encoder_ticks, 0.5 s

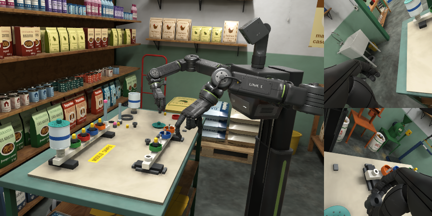R joints 107 64 -119 92 135 -72 -88, 464 -287 142, 0 -1 -100, -22 98 0, 20, tips 12 21 104, 20 53 105, 5 55 105, -9 36 47, -18 35 43. L joints 126 76 -115 104 76 -68 41, 529 409 265, 0 0 -100, -98 -21 0, 69, tips 13 2 105, 20 -80 105, 5 -80 105, -8 -33 55, -18 -33 50. Torso joints 752. Base. Camera 834 1244 598, -23 -93 -28, -97 23 5
3269,2771,691,3094,3588,1234,1045,20,12,21,104,20,53,105,5,55,105,-9,36,47,-18,35,43,3480,2917,735,3228,2918,1272,2517,69,13,2,105,20,-80,105,5,-80,105,-8,-33,55,-18,-33,50,752,0,0,2048

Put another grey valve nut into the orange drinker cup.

3260,2575,726,3136,3627,1284,1085,5,14,33,101,19,48,104,5,49,103,-9,35,47,-18,34,43,3480,2918,735,3228,2918,1272,2517,69,13,1,105,20,-80,105,5,-80,105,-8,-34,55,-18,-33,50,752,0,0,2048
